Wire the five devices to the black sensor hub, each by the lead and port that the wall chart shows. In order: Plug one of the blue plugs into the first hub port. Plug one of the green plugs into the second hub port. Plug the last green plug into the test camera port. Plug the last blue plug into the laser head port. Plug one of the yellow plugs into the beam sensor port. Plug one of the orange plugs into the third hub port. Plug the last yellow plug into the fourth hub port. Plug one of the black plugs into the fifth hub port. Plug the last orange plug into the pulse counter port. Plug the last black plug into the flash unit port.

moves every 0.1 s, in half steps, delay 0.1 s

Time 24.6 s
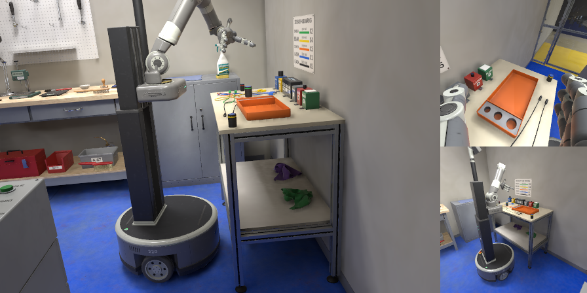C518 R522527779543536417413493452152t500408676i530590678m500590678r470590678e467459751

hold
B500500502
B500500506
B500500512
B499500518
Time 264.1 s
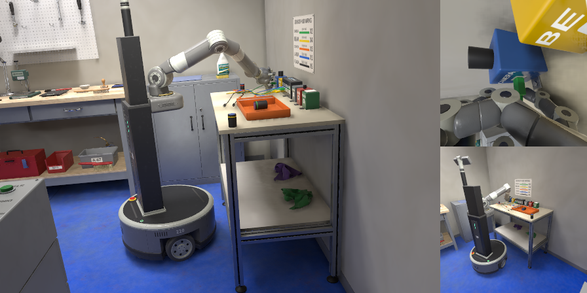C518 R581597887556542572482590461016t500484664i530447561m500524677r470446560e493521766

R488484484t500499502m500488499
R485482478m500486497
R484482474t500499502m500484495
R486480470m500485495
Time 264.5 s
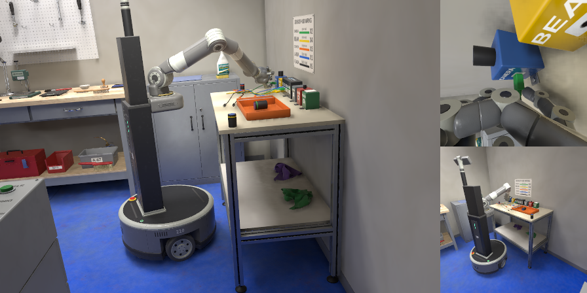C518 R578595884556542572482590461016t500484666i530447561m500523680r470446560e491519763

R482482462t500499501m500490496
R476486451496500501500m500502499
R473484430490500501500m500508501
R468482412487500501500m500509502
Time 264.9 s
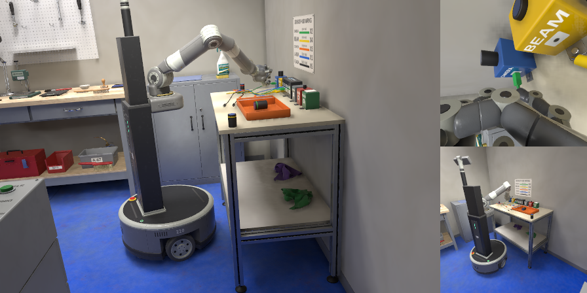C518 R574591874556543570482589459008t500483667i530447561m500514676r470446560e486514756

R466486398482498501500m500507502
R469490390477498502500
R471492386473498503500
R469494381470498503500
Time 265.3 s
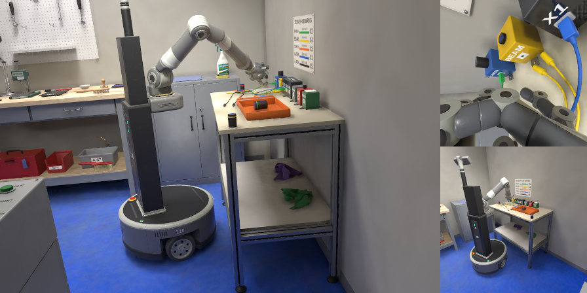C518 R567588850556553563483582446016t500483667i530447561m500522678r470446560e471502746

R469496378469498504500
R471496377467496506500e425452496
R472496381467496506500e432460497
R474498383467496506500
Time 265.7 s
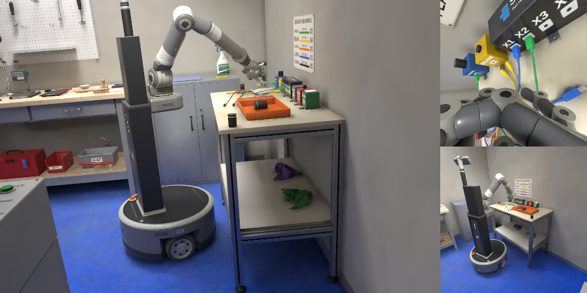C518 R560587823554568550482567428016t500483667i530447561m500522678r470446560e454489743

R474496383467496506500
R471496383469496507500
R472496387470494509500
R476496394471494507500e464484506
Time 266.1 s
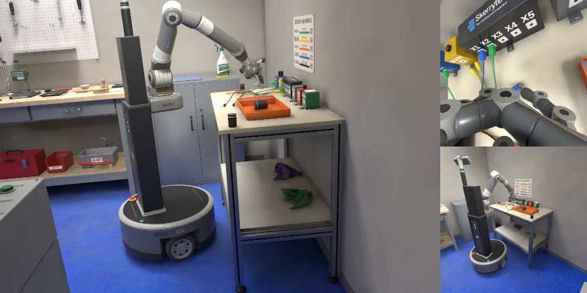C518 R553586797550580534483548414016t500483667i530447561m500522678r470446560e440482744

R480498404474496507500
R480498410477496508500
R479496413477496508500
R480496410476496509500
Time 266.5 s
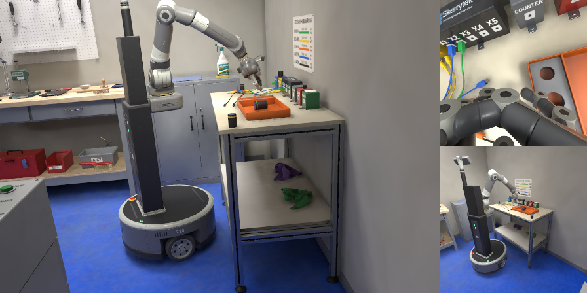C518 R549586776545587521485530406016t500483667i530447561m500522678r470446560e433479745

R480498410477494510500e488494508
R480498407477494510500e490496504
R477498404476494509500e491494505
R477496404474494510500e494494508
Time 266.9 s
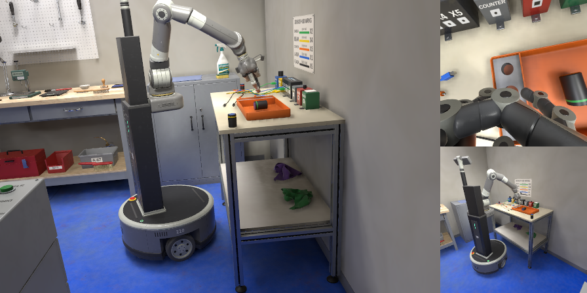C518 R544585755538592507488513402016t500483667i530447561m500522678r470446560e429477747

R478496409475496512500e500498506
R480498410478496512500
R480498410480496511500
R480498410480494511500
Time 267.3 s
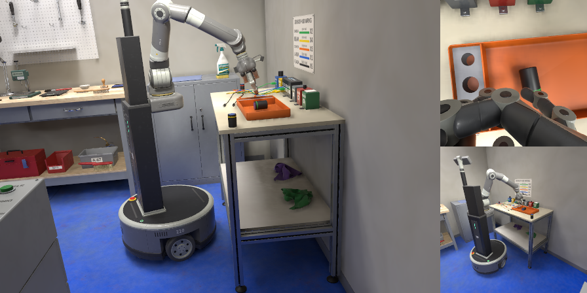C518 R539585734531595493492495400016t500483667i530447561m500522678r470446560e428477747

R480498407478494512500
R477500404478494512500e505506487
R476504397478494512500e505510482
R473512394481496512500e511514479
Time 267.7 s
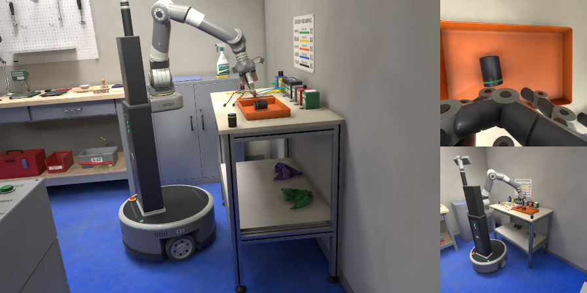C518 R534585713524595480498479402016t500483667i530447561m500522678r470446560e429478745

R480522410484498509500e511516476
R484530433488498505500
R492530461
R496524484
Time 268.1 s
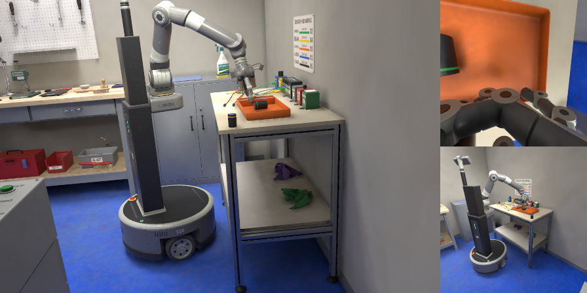C518 R529590694519594471502470405016t500483667i530447561m500522678r470446560e430481740

R500514497
hold
R499500501
hold
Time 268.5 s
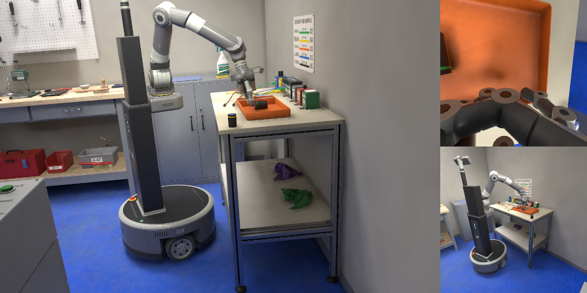C518 R529593693519594471502470405016t500483667i530447561m500522678r470446560e431482738

R500502500
R497512500
R497524500
R497532500
R496534498
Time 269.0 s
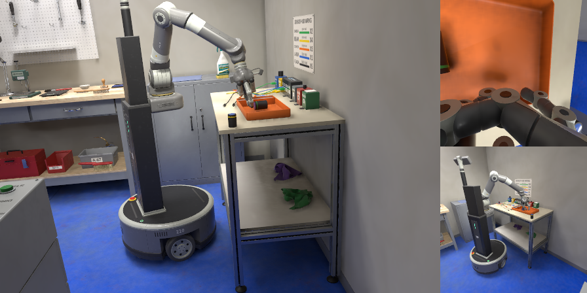C518 R529595693519594471502470405016t500483667i530447561m500522678r470446560e432483737

R496530498
R496524501
R500518503499500501500
R500512500
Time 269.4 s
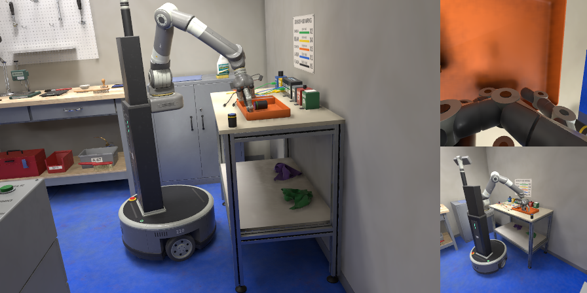C518 R528602693519594471502470405016t500483667i530447561m500522678r470446560e434485736

R493506498
R489500500
R486498499e486498497
R487500501e486498497
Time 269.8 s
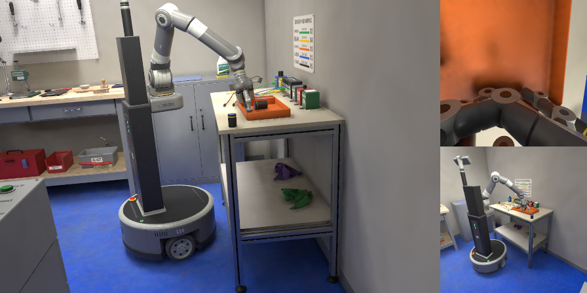C518 R527604693518594470502469405016t500483667i530447561m500522678r470446560e434485736

R490500498e494498500
R494498500
R486500499t500501499
R476500498t500502496
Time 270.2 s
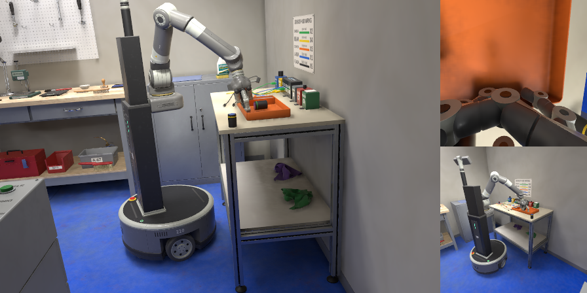C518 R524604693518594470502469405016t500483667i530447561m500522678r470446560e432484736

R463500499t500500497
R453500497t500499497
R451500497t500499497
R451500497t500501496e478480529
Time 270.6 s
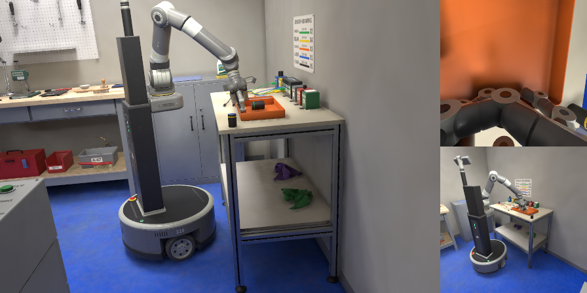C518 R518604693518594470501469405016t500483664i530447561m500522678r470446560e429482738

R452500498t500503496e486478535
R456500497t500504496e487482531
R466502496t500504496e491488522
R478502496t500504496e494492514
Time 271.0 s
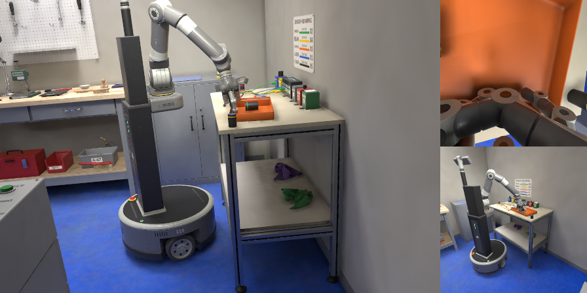C518 R509603692518594470501469405015t500484659i530447561m500522678r470446560e425477745

R486502499t500504496e495496507
Rt500504496e497498503
Rt500502498
Rt500500501
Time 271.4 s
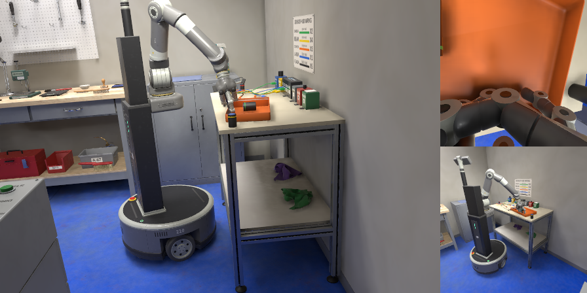C518 R506604692518594470501469405011t500488655i530447561m500522678r470446560e425476747

Rt500497505
Rt500494509
R496500498t500491512
R503494500t500490512
